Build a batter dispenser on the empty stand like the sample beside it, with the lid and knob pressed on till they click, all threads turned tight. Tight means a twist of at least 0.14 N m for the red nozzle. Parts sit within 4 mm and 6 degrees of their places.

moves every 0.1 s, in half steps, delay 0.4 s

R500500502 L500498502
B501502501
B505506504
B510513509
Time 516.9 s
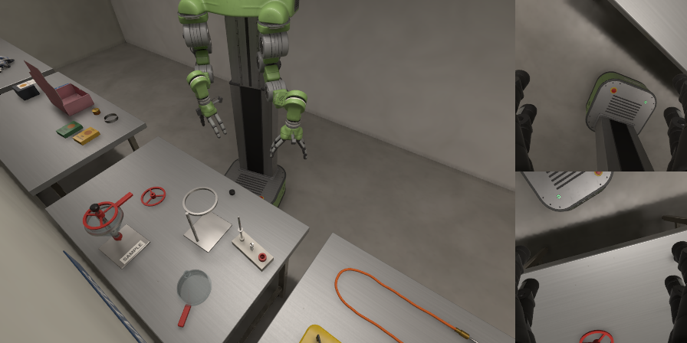C547 R439715522512599499562491422126t518426647i518574647m482574647r482426647e424680594 L528715471492599493400492503126t518574647i518426647m482426647r482574647e517681545

L502502498 B515520514
B520526518
R505500493 B525532521
B529538525
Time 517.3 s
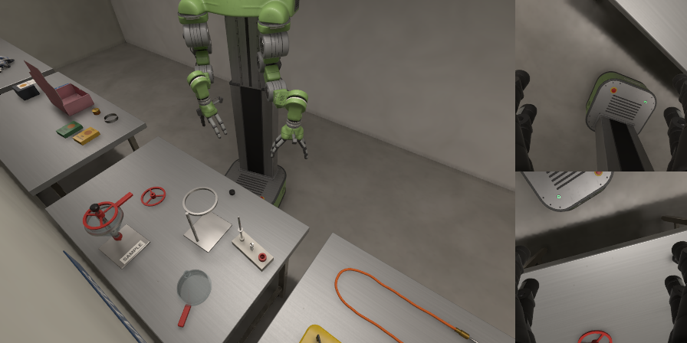C547 R440715520513599499562491422126t518426647i518574647m482574647r482426647e425680593 L529714470492599492400493502126t518574647i518426647m482426647r482574647e518681544

B532543529
B535547532
B538552534
B540555536
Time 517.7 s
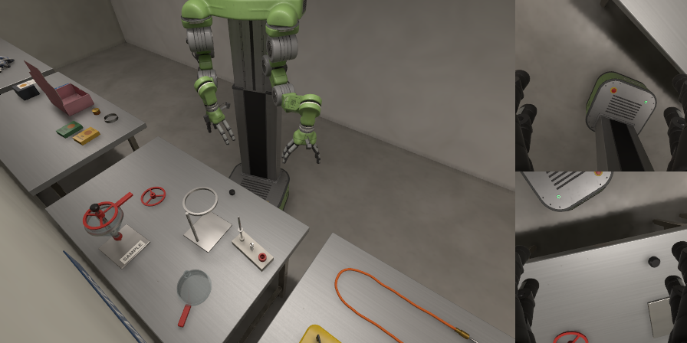C547 R451715506513599500567491426126t518426647i518574647m482574647r482426647e431680579 L543715460493599492400493497126t518574647i518426647m482426647r482574647e527681535

B542557538
B543559540
B544560541
B544561540
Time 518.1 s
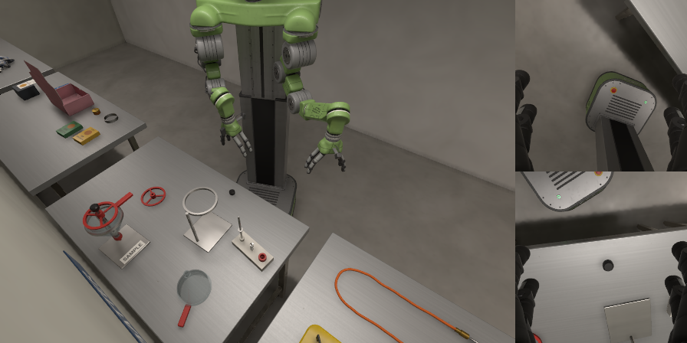C547 R472715482513599501573491432126t518426647i518574647m482574647r482426647e445680554 L568715445494599491401493488126t518574647i518426647m482426647r482574647e544681519

B544560539
B542558539
B541555538
B539553536
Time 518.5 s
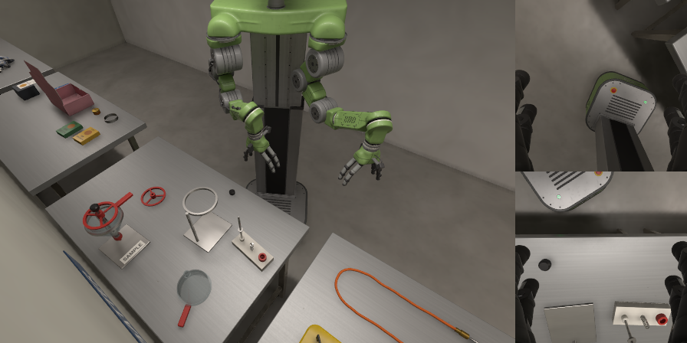C547 R502715456512599503581492441126t518426647i518574647m482574647r482426647e466680525 L601715430494599491403492476126t518574647i518426647m482426647r482574647e568681502

B537550533
B533545530
B530540527
B526535523
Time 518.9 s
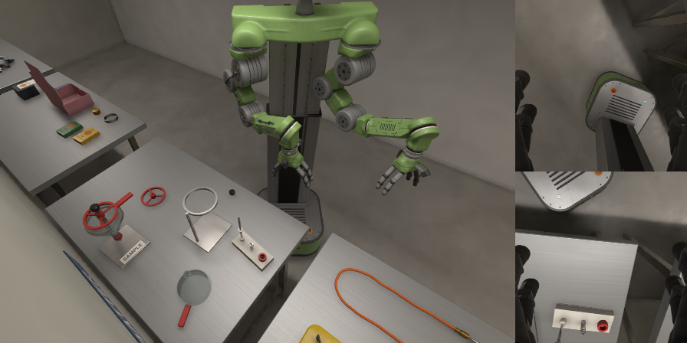C547 R533715434512599504587492451126t518426647i518574647m482574647r482426647e489680499 L634715420495599490406492465126t518574647i518426647m482426647r482574647e593681487

B522529520
B518523516
B513516511
B507510506
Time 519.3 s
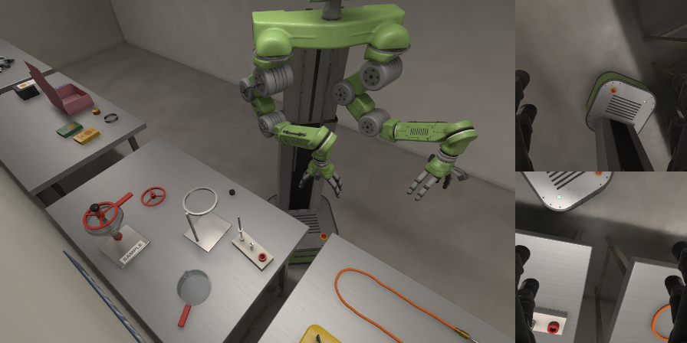C547 R558715420511599505590492458126t518426647i518574647m482574647r482426647e510680480 L661715414496599490410492458126t518574647i518426647m482426647r482574647e615681477

hold
hold
hold
hold
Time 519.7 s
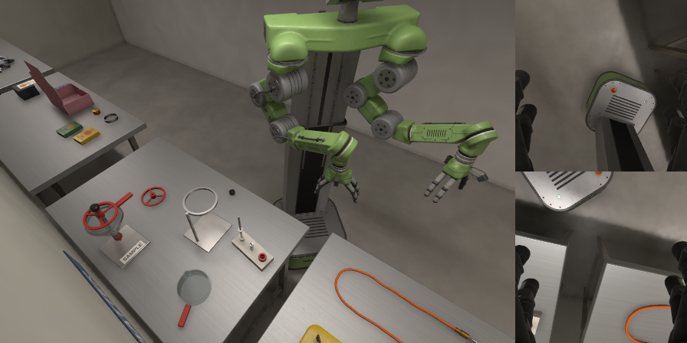C547 R571715414511599505592492462126t518426647i518574647m482574647r482426647e522680470 L673715412496599490412492454126t518574647i518426647m482426647r482574647e626681473

hold
hold
hold
hold
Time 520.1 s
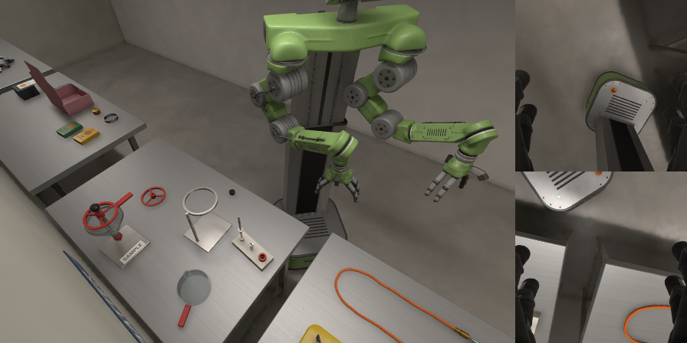C547 R570715414511599505592491462126t518426647i518574647m482574647r482426647e523680470 L673715413497599490412492454126t518574647i518426647m482426647r482574647e627681473

hold
R477494475490498503500t500501500i500499500m500499500r500501500
R455490447479496507500t500507500i500494500m500494500r500506500e503514496 Le500498500
R439488429473494509500t500512500i500488500m500488500r500512500
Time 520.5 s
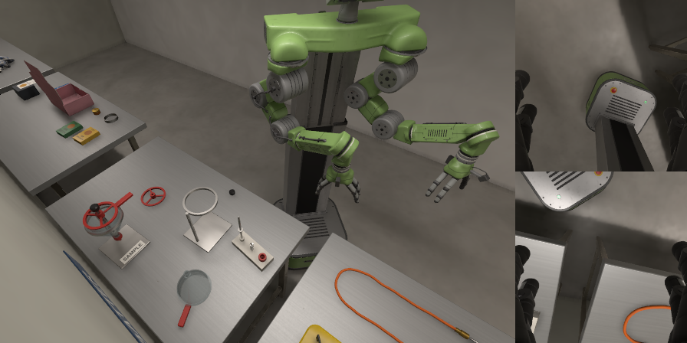C547 R571715413511599505592492462126t518426647i518574647m482574647r482426647e523680470 L674715412497599490412492454126t518574647i518426647m482426647r482574647e628681473

R428488424472490515500t500511500i500489500m500489500r500511500
R420488425472486521500t500509499i500491499m500491499r500509499
R417490427473484525500t500508502i500484502m500484502r500516502
R415490432475480529500t500494500i500500499m500500499r500500499
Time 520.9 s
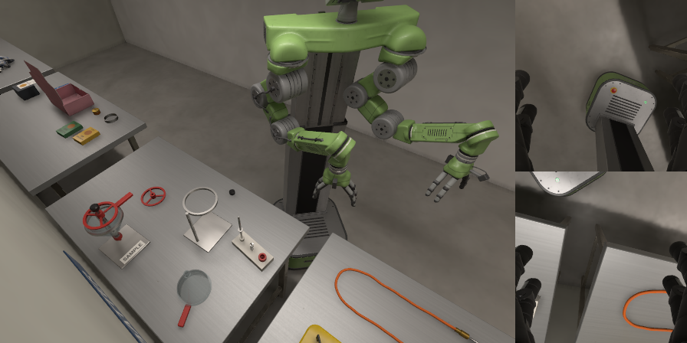C547 R565714406509600496593491465123t518431647i518569647m482569647r482431647e523681469 L673715413497599490412492454126t518574647i518426647m482426647r482574647e628681473

R413492434480478535500t500497500i500502500m500502500r500498500
R412494436485474542500t500500499i500505499m500505499r500495499
R412494436487468546500t500514500i500481500m500481500r500519500
R418496439494464549500t500530499i500456495m500456495r500544495
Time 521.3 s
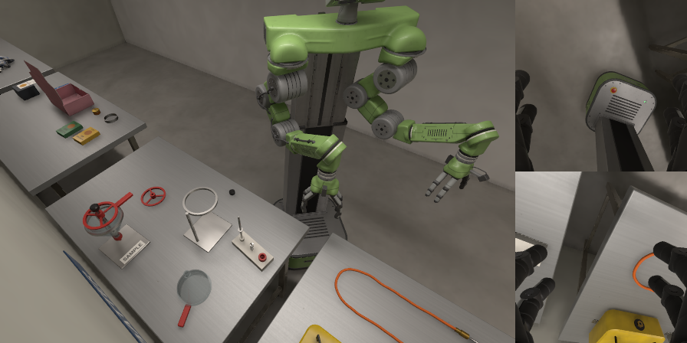C547 R549712390496598478597499476095t518443648i518554648m482554648r482446648e524683468 L673715413497599490412492454126t518574647i518426647m482426647r482574647e628681473

R424498441498464551500t500499499i500504499m500504499r500496499
R433498442502462552500
R441498441506458552500
R452500439512456553500r500489499
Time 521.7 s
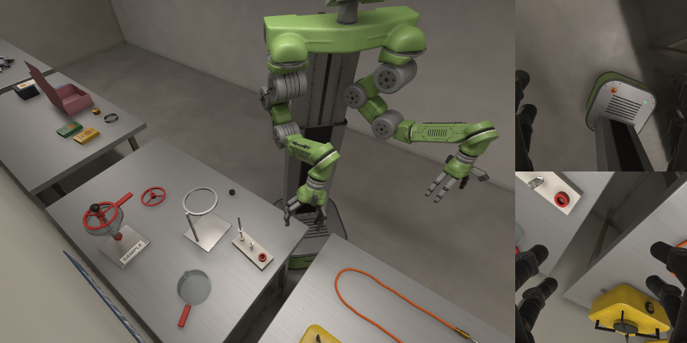C547 R530710376474591466597526495084t518447647i518547647m482547647r482453647e524684465 L673715413497599490412492454126t518574647i518426647m482426647r482574647e628681473

R458500439515456555500t500498500
R462502438517456556500
R463502440519458556500
R463504442523460556500
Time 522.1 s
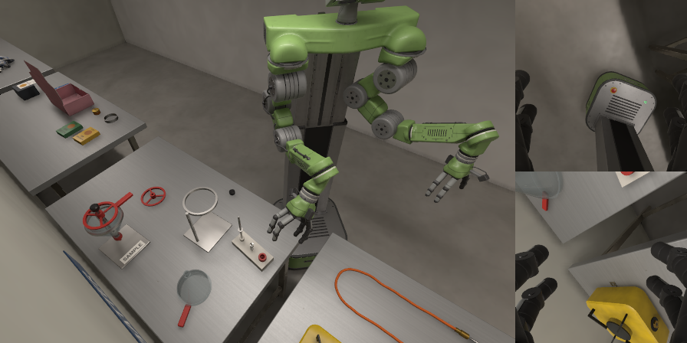C547 R516710364454579459579557523097t518443646i518556647m482556647r482444647e525685460 L673715413497599490412492454126t518574647i518426647m482426647r482574647e628681473

R457506445525464557500
R452510451527468557500
R445514458529472559500
R436520469533476558500
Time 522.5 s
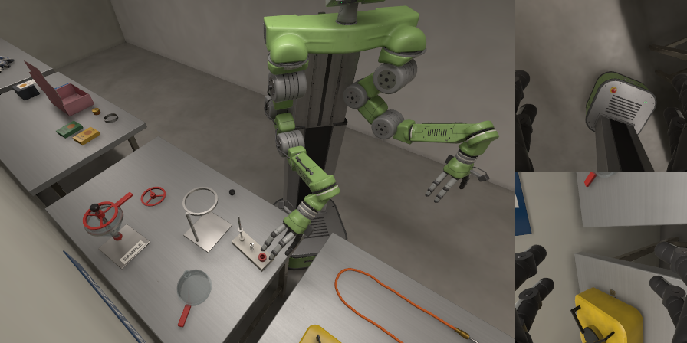C547 R508710350439564453541576551100t518442646i518558646m482558646r482442647e527686454 L673715413497599490412492454126t518574647i518426647m482426647r482574647e628681473

R425528481535480558500
R415536500535488554500
R407544517534494552500
R405546534534500548500
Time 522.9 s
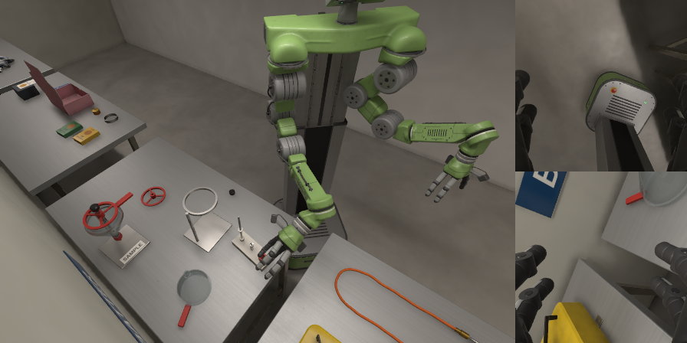C547 R497712340427547451497570571100t518442646i518558646m482558646r482442647e527687447 L673715413497599490412492454126t518574647i518426647m482426647r482574647e627681473

R409548545533504542500
R411552551533504538500
R416554552533504536500
R423550546530502531500
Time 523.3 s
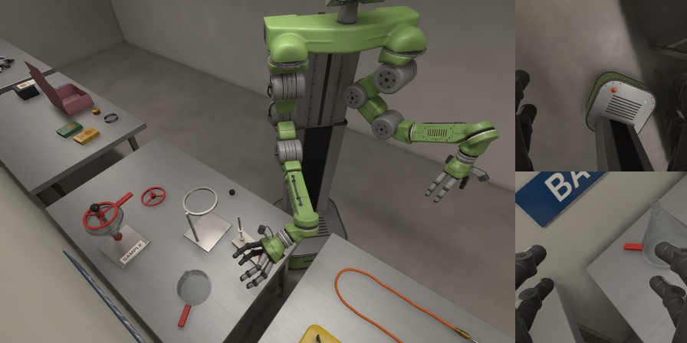C547 R478719341416529455470543585100t518442646i518558646m482558646r482442647e525690445 L673715413497599490412492454126t518574647i518426647m482426647r482574647e627681473

R434544534525500525500
R444534517516500514500
R456524501507500505500e487496477
R475510495e492492481
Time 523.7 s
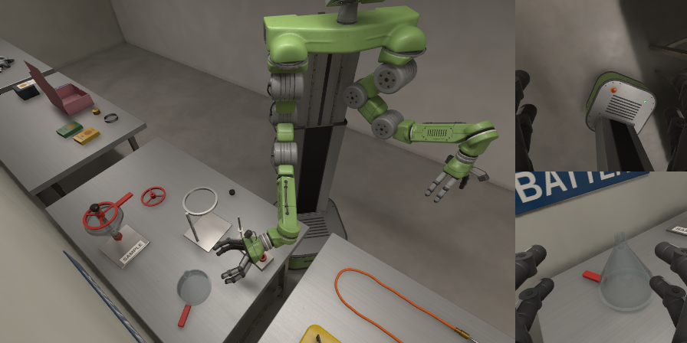C547 R460729351408515463465513593100t518442646i518558646m482558646r482442647e522694447 L673715413497599490412492454126t518574647i518426647m482426647r482574647e627681473

R492504499500500500500e497496492
Re500502500
hold
hold
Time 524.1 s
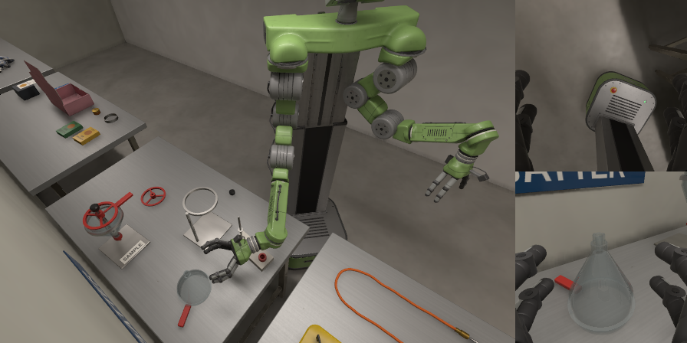C547 R449736354407511464464500593100t518442646i518558646m482558646r482442647e519696445 L673715413497599490412492454126t518574647i518426647m482426647r482574647e627680473

hold
R500498502
R500496502
hold
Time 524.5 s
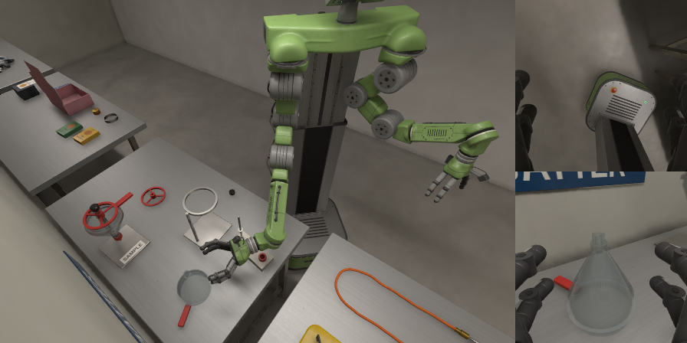C547 R449736354407511464464500593100t518442646i518558646m482558646r482442647e518696445 L673715413497599490412492454126t518574647i518426647m482426647r482574647e627680473

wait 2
R479510492t500509500i500494500m500494500r500505500
R457522481t500514500i500488500m500488500r500511500
R445528474t500513500i500487500m500487500r500512500
R445526476t500506500i500494500m500494500r500511500
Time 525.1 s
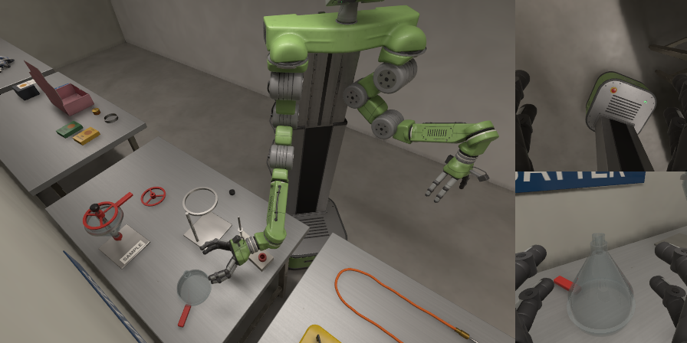C547 R449736354407511464464500593100t518442646i518558646m482558646r482442647e518696445 L673715413497599490412492454126t518574647i518426647m482426647r482574647e627680473

R453522481t500502500i500494500m500494500r500505500
R462516486t500502500r500504500
R471510491t500505500i500480498m500480498r500518498
R479506494t500497500i500499500m500499500r500501500
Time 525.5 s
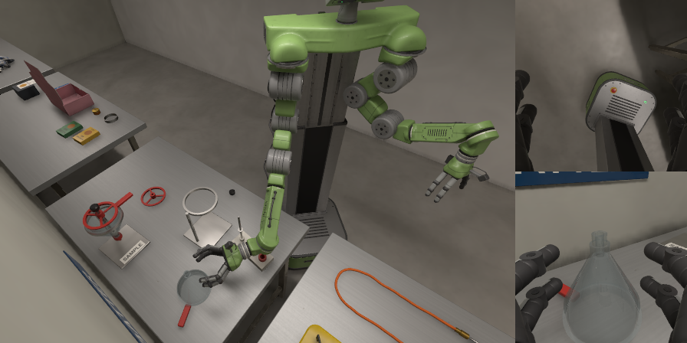C547 R440740350407510464464500593075t518455647i518546646m482546646r482453647e515696439 L673715413497599490412492454126t518574647i518426647m482426647r482574647e627680473

R488504497t500502500i500500501m500500501r500501500
R496502500t500499500i500508501m500508501r500492501
Rt500501500m500504500r500496500
hold
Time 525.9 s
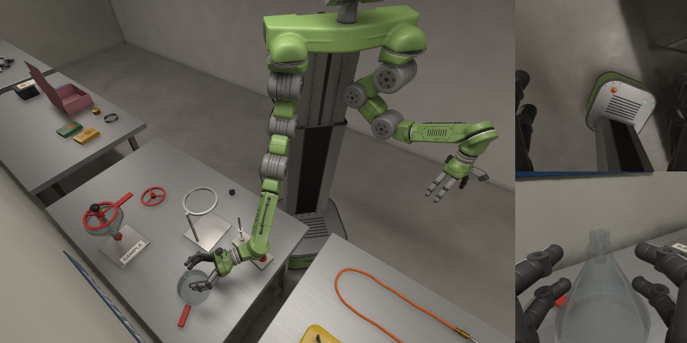C547 R433744347407510464464500593060t518459647i518535646m482535646r482464646e511695432 L673715413497599490412492454126t518574647i518426647m482426647r482574647e627680473

Rt500503500i500497500m500497500r500503500
Rt500505500i500495500m500495500r500505500
Rt500505500m500495500r500505500
Rt500505500i500495500m500495500r500505500
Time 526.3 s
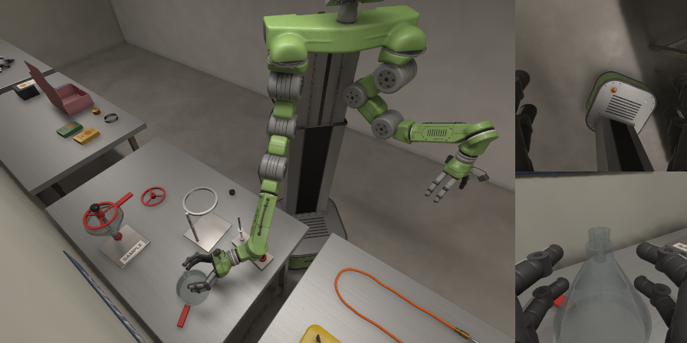C547 R432744346407511464464500593068t518458647i518541647m482542647r482458647e510695430 L673715413497599490412492454126t518574647i518426647m482426647r482574647e627680473

Rt500505500i500495500m500495500r500505500
Rt500505500i500495500m500495500r500501500
Rt500505500i500495500m500501500
Rt500505500i500495500m500501500
Rt500505500i500495500
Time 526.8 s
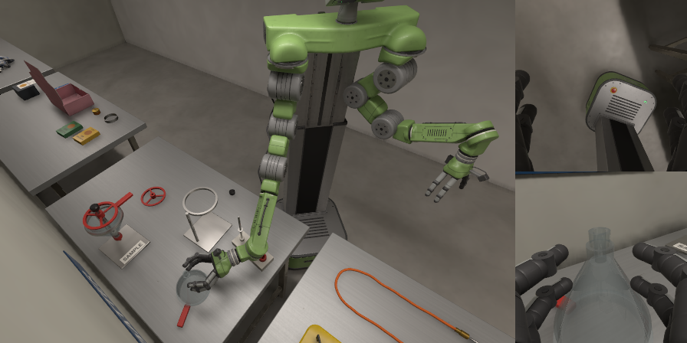C547 R432744346407511464464500593057t518463647i518536647m482537647r482463647e510695430 L673715413497599490412492454126t518574647i518426647m482426647r482574647e627680473

Rt500505500i500495500
Rt500505500i500495500
Rt500505500i500495500
Rt500505500i500495500
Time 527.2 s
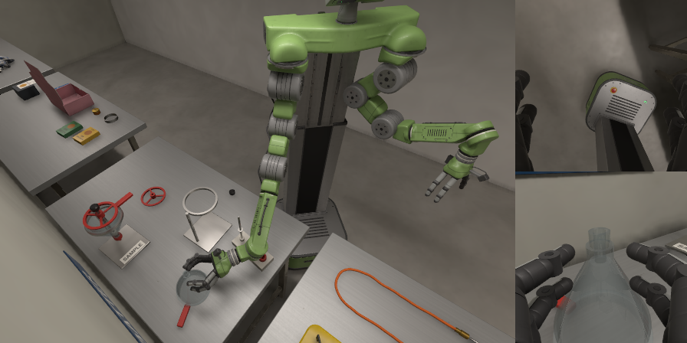C547 R432744346407511464464500593045t518469647i518531647m482537647r482463647e510695430 L673715413497599490412492454126t518574647i518426647m482426647r482574647e627680473

Rt500505500i500495500
Rt500505500i500495500
Rt500505500i500495500
Rt500501500i500495500
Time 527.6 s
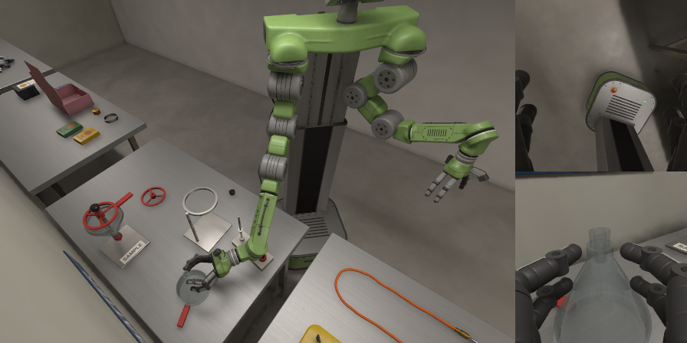C547 R432744346407511464464500593033t518476647i518525647m482537647r482463647e510695430 L673715413497599490412492454126t518574647i518426647m482426647r482574647e627680473

Rt500505498i500493498m500493499r500507499
Rt500516493i500478490m500476494r500524494
Rt500526487i500466481m500462487r500537487
R500492502t500528486i500462478m500459485r500541485
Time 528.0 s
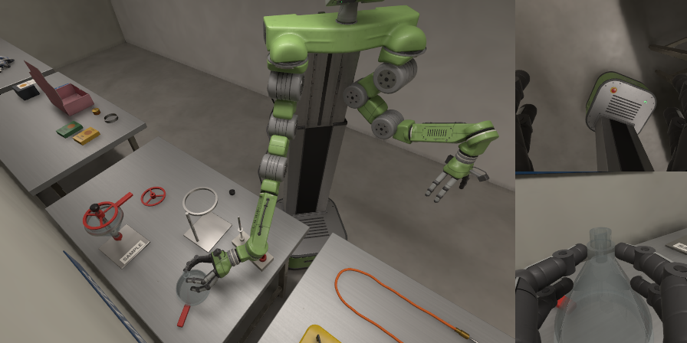C547 R432744346407511464464500593022t518481647i518519647m482537647r482463647e510695430 L673715413497599490412492454126t518574647i518426647m482426647r482574647e627680473

R500464502r500539485
R502428500500500502500t500527486r500539486
R514402496501498510500r500538486
R527392493504496518500t500524488i500466482m500464488r500535489 L500498498498496500500
R539392489507496525500t500527486i500463479m500460485r500538486 L495486472494478501500
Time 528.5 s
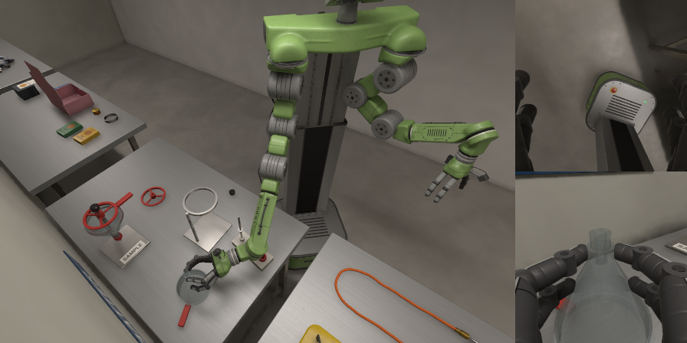C547 R432743346407511464464500593018t518483646i518517646m482534646r482467646e510695431 L673715413497599490412492454126t518574647i518426647m482426647r482574647e627680473

R545396487508496529500 L487474443490458501500
R550402482506494534500 L477462422488448501500
R550404480506494534500 L465456414486446504500
R550402482506496536500 L456450415485446506500e509496459
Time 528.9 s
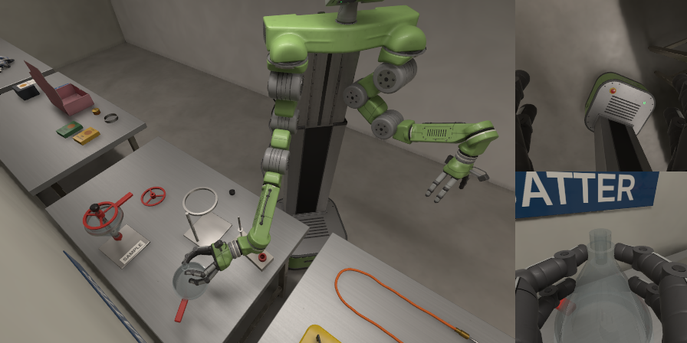C547 R435723345407504463462495593018t518483646i518517646m482534646r482467646e513693437 L673715412497599489413492451126t518574647i518426647m482426647r482574647e627681473

R550400484506496536500 L450448421483450510500e503490461
R551400486506496536500 L445446426483456512500e501486462
R550402484506496536500 L441446431484458514500e499490458
R552406482505498540500 L436444435486462514500e495486458
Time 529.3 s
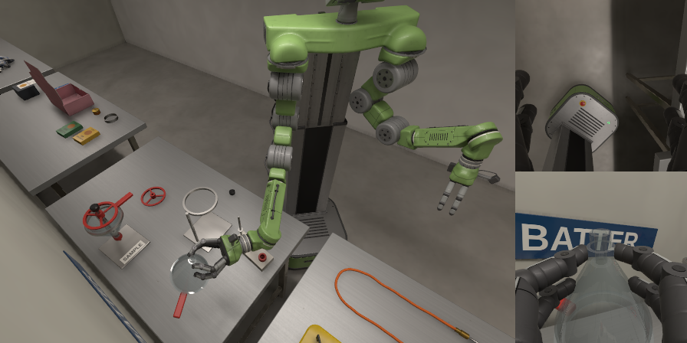C547 R446703341410486459462481590018t518483646i518517646m482534646r482467646e516691440 L667707395501598480436486424126t518574647i518426647m482426647r482574647e631683465

R554410481505498544500 L432444438486464516500e493482459
R554422481506498548500 L430442440486466518500e491478459
R552436482506500550500 L429442444488466518500e489474461
R550450482504500550500 L425440449488468520500
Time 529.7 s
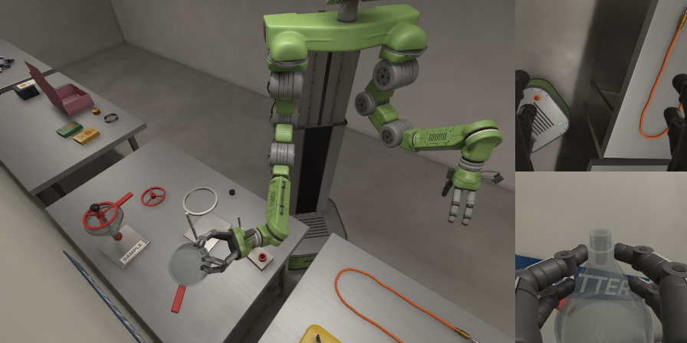C547 R457682337417466455466467588018t518483646i518517646m482534646r482467646e518689440 L656696379501596470465473410126t518574647i518426647m482426647r482574647e631680457

R548458484502500550500 L426440451488470520500e483472460
R544472485502502550500 L424440453490472519500
R542478485502504552500 L422440455490474519500
R541486485502504550500 L420440457490474521500e477468458
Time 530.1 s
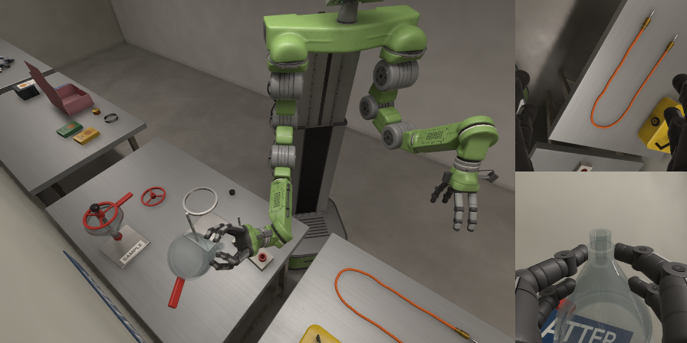C547 R468666332433443453479453586018t518483646i518517646m482534646r482467646e519690438 L641684366498593463492463407126t518574647i518426647m482426647r482574647e629675449

R539490485500504550500e490500481 L421440459493474523500e475464463
R537494488498504551500e480498464 L421438463493476523500e473460463
R537498488498504551500 L421436465495478523500
R537496486496504551500 L422436467495478523500
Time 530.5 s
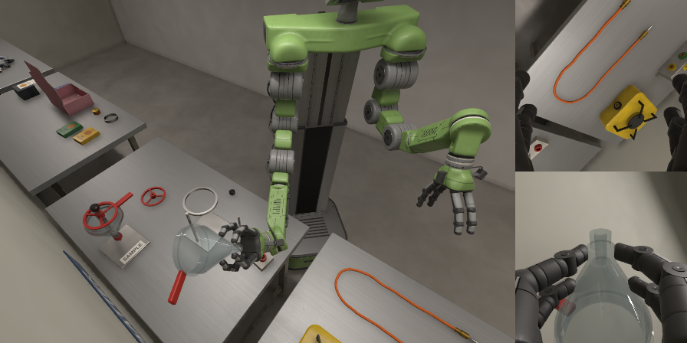C547 R479660328456424452499447585018t518483646i518517646m482534646r482467646e518691434 L624672356494590456516457411126t518574647i518426647m482426647r482574647e625669440

R537496488496506551500 L420438467495478523500
R537498488494506551500 L420438469495478523500
R537498488494506549500 L420436473497480525500
R537494488494506549500 L419432478497480525500
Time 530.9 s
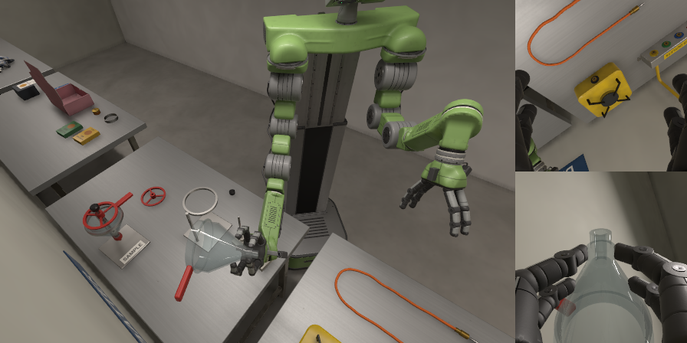C547 R487659325483413454520451585018t518483646i518517646m482534646r482467646e514691427 L607659347488587452538459417126t518574647i518426647m482426647r482574647e619661432

R537494488492508549500 L419432481497480525500
R539494487490508552500 L418432486499480526500
R539494487492506551500 L418434488499482526500
R539494487492506549500 L416436490499482528500
